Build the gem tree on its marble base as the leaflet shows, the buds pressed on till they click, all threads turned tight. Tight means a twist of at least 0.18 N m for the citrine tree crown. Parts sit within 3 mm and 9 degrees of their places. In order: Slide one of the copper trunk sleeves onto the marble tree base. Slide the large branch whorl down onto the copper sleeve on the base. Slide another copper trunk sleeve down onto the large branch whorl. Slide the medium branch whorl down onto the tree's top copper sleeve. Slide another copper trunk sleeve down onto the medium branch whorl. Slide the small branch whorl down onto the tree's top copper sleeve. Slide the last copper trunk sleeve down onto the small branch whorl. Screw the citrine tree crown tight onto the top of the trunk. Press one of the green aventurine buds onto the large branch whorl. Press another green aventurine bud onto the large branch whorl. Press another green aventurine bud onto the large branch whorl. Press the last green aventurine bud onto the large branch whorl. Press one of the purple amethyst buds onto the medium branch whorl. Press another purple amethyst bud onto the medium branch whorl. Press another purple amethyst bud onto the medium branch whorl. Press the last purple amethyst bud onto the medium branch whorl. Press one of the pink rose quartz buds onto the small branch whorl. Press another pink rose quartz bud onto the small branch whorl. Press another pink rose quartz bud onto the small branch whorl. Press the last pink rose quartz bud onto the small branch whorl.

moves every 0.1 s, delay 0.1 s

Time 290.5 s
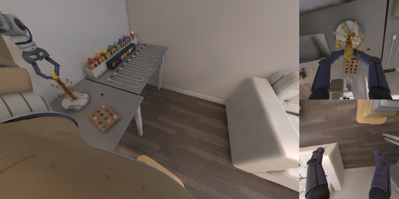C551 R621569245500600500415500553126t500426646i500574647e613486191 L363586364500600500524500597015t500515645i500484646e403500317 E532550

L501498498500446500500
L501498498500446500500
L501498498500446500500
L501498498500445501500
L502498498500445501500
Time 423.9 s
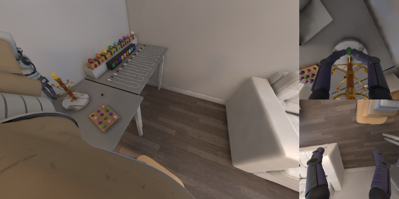C551 R621570245500600500415500553126t500426646i500574647e613487192 L347617354500600500446500584009t500513645i500487645e390527318 E532550

hold
hold
Lt500477488i500533481
Lt500492497i500512496
Lt500501500i500499500
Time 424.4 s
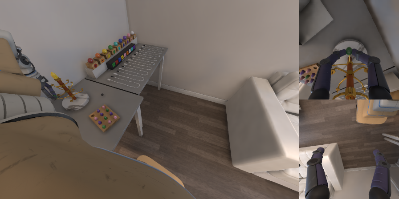C551 R621570245500600500415500553126t500426646i500574647e613487191 L347617354500600500446500584011t500514646i500486646e391526318 E532550

Lt500503500i500497500
Lt500504499i500495499
Lt500508500i500492500
hold
Li500496501
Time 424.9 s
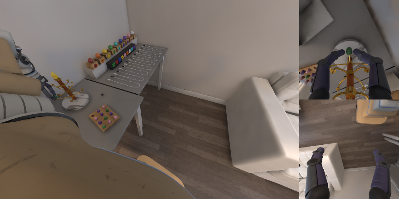C551 R621570245500600500415500553126t500426646i500574647e613487191 L347617354500600500446500584027t500522646i500479646e391526318 E532550

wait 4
L501497498
hold
L501498498
hold
hold
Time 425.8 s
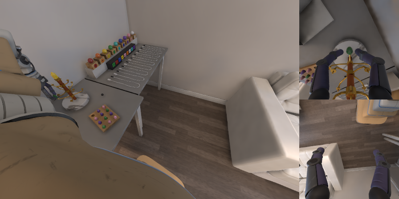C551 R621570245500600500415500553126t500426646i500574647e613487191 L348616354500600500446500584030t500524646i500477647e391526318 E532550

L501494498
L501488497
L502478494500502500500
L503469490501504499500
L507462484501507498500
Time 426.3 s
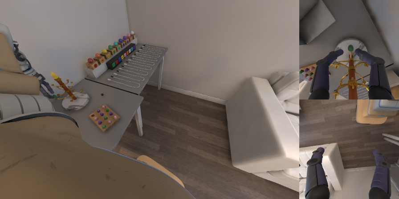C551 R621570245500600500415500553126t500426646i500574647e613487191 L348608352500600501448499586030t500524646i500477647e393519318 E532550

L513461478501511497500
L524468474501518496500
L534477473501524496500e530475510
L542487472500528495500e534483514
L549494472500532494500e535488514
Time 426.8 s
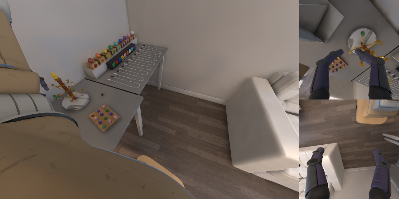C551 R621570245500600500415500553126t500426646i500574647e613487191 L365594338508600502488499599030t500524646i500477647e407504322 E532550

L551499472499533493500e535491513
L550503473498532493500e533493510
L550509474498532493500e531498510
L550515475497531493500e532506513
L549522478496530493500
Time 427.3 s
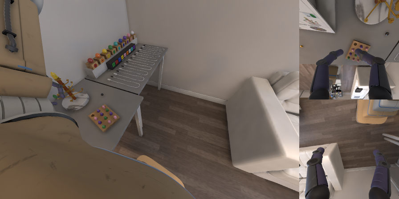C551 R621569245500600500415500553126t500426646i500574647e612486191 L392598325517598492544500590030t500524646i500477647e425502329 E532550

L548527479495529493500
L546529481495528493500
L547531481494529494500
L546531484494529495500
L544532487495530496500
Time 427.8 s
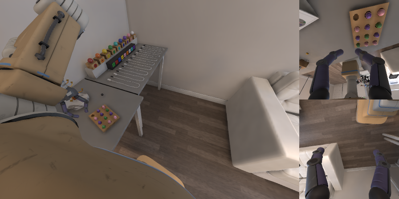C551 R621570245500600500415500553126t500426646i500574647e612486191 L414613316518595474581500558030t500524646i500477647e446516336 E532550

L540531490496529497500
L534527492497525498500
L523519495499517499500
L515511497499511499500
L506504498500505500500
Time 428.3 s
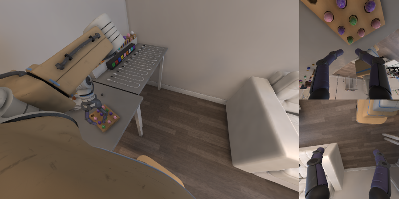C551 R621570245500600500415500553126t500426646i500574647e612486191 L430627312508593463598500521030t500524646i500477647e466528334 E532550

L501501499
hold
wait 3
L499499500
L498499500
hold
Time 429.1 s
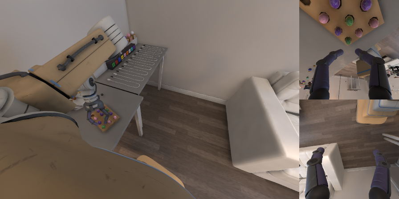C551 R621570245500600500415500553126t500426646i500574647e612486191 L430627312508593464598500521030t500524646i500477647e466528333 E532550

hold
hold
L499502499
L499507500
L499512500
L499515500
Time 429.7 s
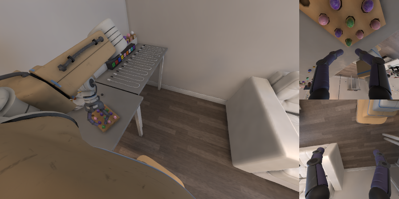C551 R621570245500600500415500553126t500426646i500574647e612486191 L430630313508593463598500521030t500524646i500477647e466531334 E532550

L499516499
L500514499
L500510499
L499506499
hold
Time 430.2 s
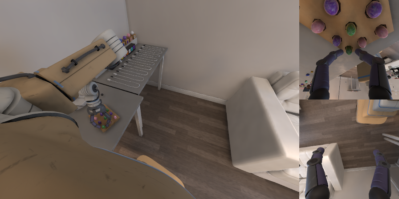C551 R621570245500600500415500553126t500426646i500574647e612486191 L430637312508593463598500521029t500524646i500477647e465537335 E532550

hold
Lt500495500i500505500
hold
Li500505500
L499500499t500494500i500505500
Li500505500
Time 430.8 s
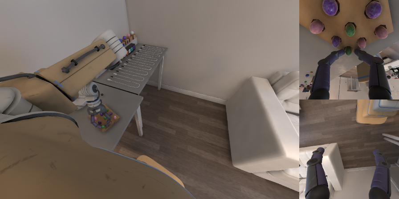C551 R621570245500600500415500553126t500426646i500574647e612486191 L430637313508593464598500521022t500521646i500483647e464537335 E532550

Lt500494500i500505500
Lt500493499i500500499
Lt500493500i500499500
Lt500494500
Lt500498499i500502499
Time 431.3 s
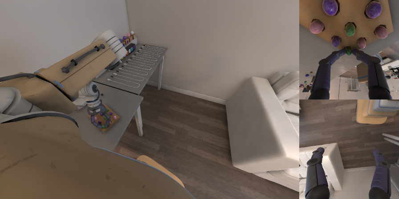C551 R621570245500600500415500553126t500426646i500574647e612486191 L430637313508593464598500521014t500514647i500483647e464537335 E532550

Lt500493496i500513495
Lt500487493i500523490
Lt500482492i500527487
Lt500483492
hold
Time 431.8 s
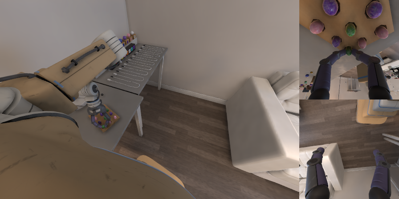C551 R621570245500600500415500553126t500426646i500574647e612486191 L430637312508593464598500521010t500513645i500486646e464537335 E532550

Lt500483492
hold
L499499499
L499496499
L499491500500501499500t500485493i500522490
L498483503500502499500t500491496i500514494
L495477506500503500500t500493497i500511496
L489473514500508500500
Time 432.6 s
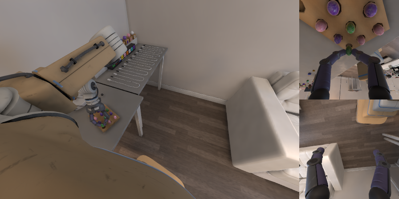C551 R621570245500600500415500553126t500426646i500574647e612486191 L428630315507593463599500517011t500514646i500486646e465532334 E532550

L483472524500513500500
L478476533499517500500
L473480540500521500500t500490496i500514494
L470483543500523500500t500488496i500517493
L470485543500524500500t500490496i500514494
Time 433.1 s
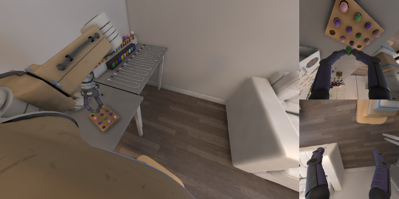C551 R621570245500600500415500553126t500426646i500574647e612486191 L416619333495593463599499484011t500514646i500486646e460526335 E532550

L470487542501524500500t500489496i500517493
L469488542501524500500t500487494i500520491
L467489541501524500500t500485493i500522489
L465490541501524501500t500483492i500524488
L465492540501524500500i500526487
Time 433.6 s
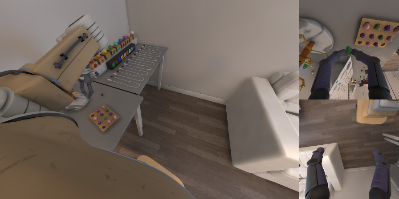C551 R621570245500600500415500553126t500426646i500574647e612486191 L398613356479593469582499442010t500513646i500486646e446528338 E532550

L465492538501523500500
L466493534501521500500
L470494528501518500500e458507495
L478496520502513500500
L487496512502508500500
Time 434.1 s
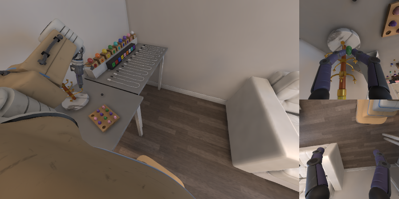C551 R621569245500600500415500553126t500426646i500574647e613486190 L381610374469593479556499417010t500513646i500486646e424531337 E532550

L495497505t500486494i500522490
Lt500491496i500514494
Lt500493497i500511495
hold
hold
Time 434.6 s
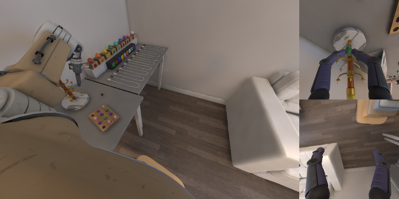C551 R621569245500600500415500553126t500426646i500574647e612486191 L380610375469593480554500416011t500514646i500486646e422531336 E532550

Li500512496
L501498497
L502498496
hold
hold
hold
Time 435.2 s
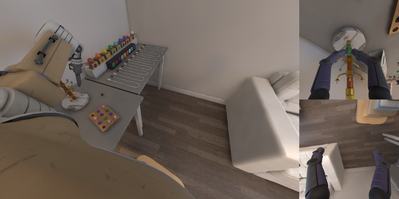C551 R621569245500600500415500553126t500426646i500574647e612486191 L381610375469593480554500416011t500514646i500486646e423531336 E532550

L499503498
L499507497
L499507498
L500506498
L501506498
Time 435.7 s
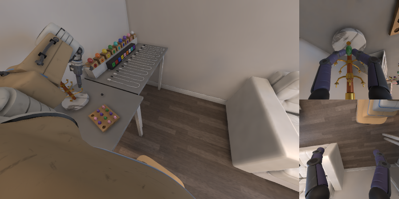C551 R621569245500600500415500553126t500426646i500574647e612486191 L380613375469593480554500416011t500514646i500486646e422534336 E532550

L501506498
L500505498
L500504498
hold
Lt500491497i500515494
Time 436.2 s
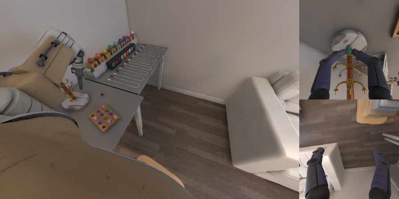C551 R621569245500600500415500553126t500426646i500574647e612486191 L380616375469593480554500416011t500513645i500486646e422536336 E532550

Lt500489496i500518492
Lt500487495i500520491
L500501498t500483492i500526487
L500505498t500474485i500538476
L500508498t500471483i500541472
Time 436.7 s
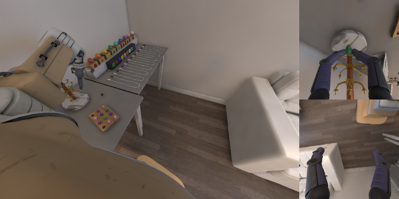C551 R621569245500600500415500553126t500426646i500574647e612486191 L380617375468593480554500416010t500513645i500486645e421536337 E532550

L500508498t500472484
L500506498t500472483i500541473
L500501498
L500496498
L500495498
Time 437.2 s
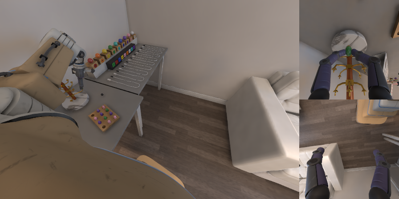C551 R621569245500600500415500553126t500426646i500574647e612486191 L380616375468593480554500416009t500512645i500486645e422536337 E532550

Lt500474485i500538476
L500496498500500500500t500473484i500539475
Lt500471483i500540473
hold
Lt500478488i500532482
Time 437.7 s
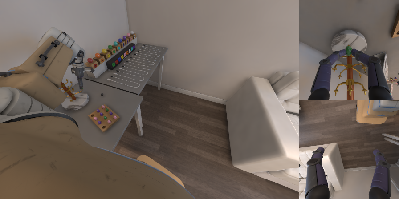C551 R621569245500600500415500553126t500426646i500574647e612486190 L380616375469593480554500416010t500513645i500486645e422536336 E532550

Lt500492497i500512496
Lt500501500i500499500
Lt500503500i500497500
Lt500504499i500495499
Lt500508500i500492500
Li500494501
Lt500505501
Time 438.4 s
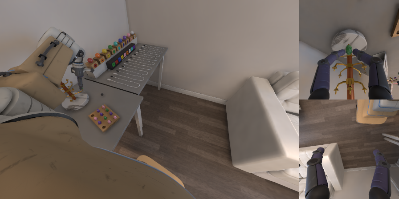C551 R621569245500600500415500553126t500426646i500574647e612486191 L380616375469593480554500416024t500520645i500480646e422536336 E532550

hold
hold
L501494497
L502489497500499500500
L504480495502493498500
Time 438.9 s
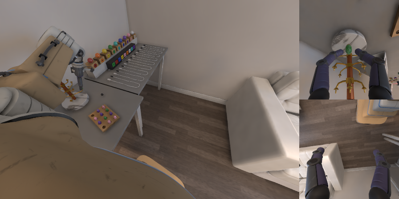C551 R621569245500600500415500553126t500426646i500574647e612486190 L381613374470593479556500417029t500523646i500478647e422534336 E532550

L508472491503487496500
L514468486505478495500
L519468480506469494500
L522475473506463495500
L525481468506458496500
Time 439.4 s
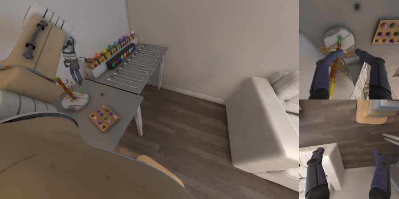C551 R621569245500600500415500553126t500426646i500574647e612486191 L390599365490597480590500457029t500523646i500478647e427517335 E532550

L526486465507456497500
L527489464507455499500e530467490
L527490463506455500500
L527490463506455501500
L526493465505456502500
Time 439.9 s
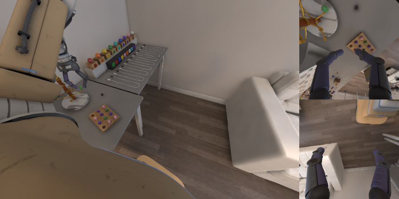C551 R621569245500600500415500553126t500426646i500574647e612486191 L403594349503600490595500531029t500523646i500477647e444500329 E532550

L526496468505455502500
L522502474504455503500
L518508480503455504500
L515514486502455505500e521502496
L513518490501455505500
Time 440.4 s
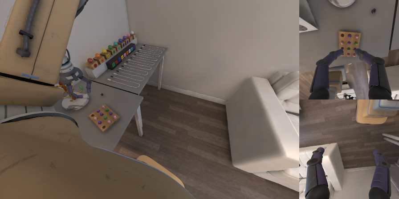C551 R621569245500600500415500553126t500426646i500574647e612486191 L414597337499600501539500592029t500523646i500477647e458495324 E532550

L511520493500456504500
L510521494500455504500
L511520494499455505500
L511520494498455505500
L511521494498455505500e509517504
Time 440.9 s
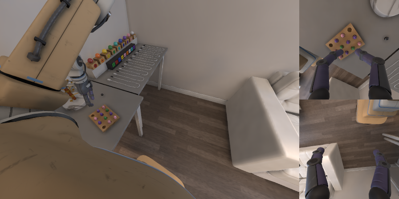C551 R621570245500600500415500553126t500426646i500574647e612486191 L421610334491599494450501587029t500523646i500477647e467504326 E532550

L511522493497454505500e505515505
L511523491496455504500
L511525489495456504500
L510524489494460503500
L509520490495466501500
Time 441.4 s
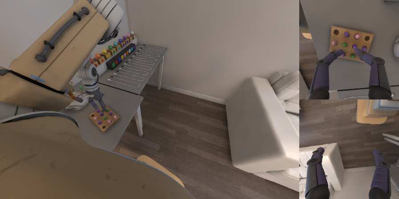C551 R621570245500600500415500553126t500426646i500574647e612486191 L427622329493598479405500532029t500523646i500477647e467513330 E532550

L506514492496475501500
L503508495497485500500
L502504497499492500500
L500500498
hold
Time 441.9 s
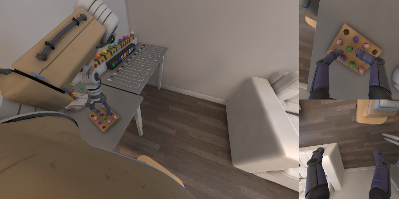C551 R621570245500600500415500553126t500426646i500574647e612486191 L429627326498597474400500505029t500523646i500477647e463517332 E532550

hold
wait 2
L499499500
L498499501
hold
hold
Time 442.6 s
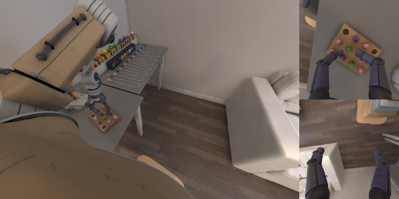C551 R621570245500600500415500553126t500426646i500574647e612486191 L428627327499597474400500505029t500523646i500478647e463517332 E532550

hold
L500502499
L500507499
L500512499
L500516498
L499516499e503521503
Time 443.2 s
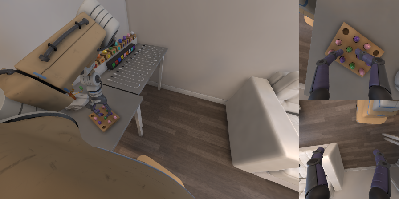C551 R621570245500600500415500553126t500426646i500574647e612486191 L429633327498597474400500505029t500523646i500477647e462521334 E532550

L499514499e505521502
L500510499e502512501
L500506499
hold
Li500499500
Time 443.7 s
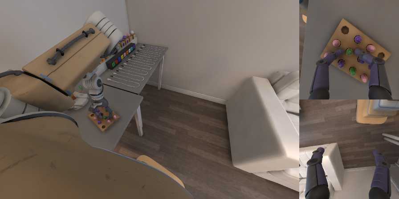C551 R621569245500600500415500553126t500426646i500574647e612486191 L428636327498597474400500505029t500523646i500477646e463526334 E532550

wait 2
Lt500496500i500504500
hold
Lt500495500
Lt500495500i500504500
Lt500495500i500504500
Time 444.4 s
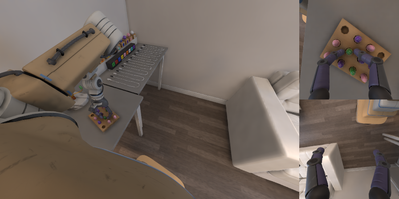C551 R621569245500600500415500553126t500426646i500574647e612486191 L428636327498597474400500505020t500518646i500482646e463526334 E532550

L500500499t500495500i500504500
Lt500495500i500504500
Lt500495500i500504500
Lt500497500i500499500
Lt500493497i500509496
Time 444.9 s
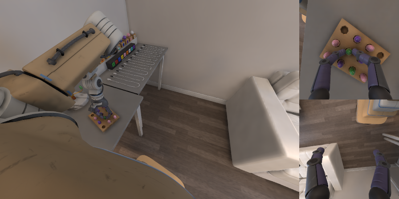C551 R621569245500600500415500553126t500426646i500574647e612486191 L428636327498597474400499505014t500515647i500484647e463526334 E532550

Lt500487494i500519491
Lt500482491i500527487
hold
hold
L500496499
L500490499
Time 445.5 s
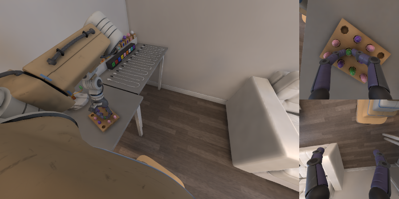C551 R621569245500600500415500553126t500426646i500574647e612486191 L428636327498597474400500505010t500513645i500486645e463526334 E532550

L496482500500501499500
L490476502500503500500
L479473506500508500500
L470473509500514500500
L460475514500522500500
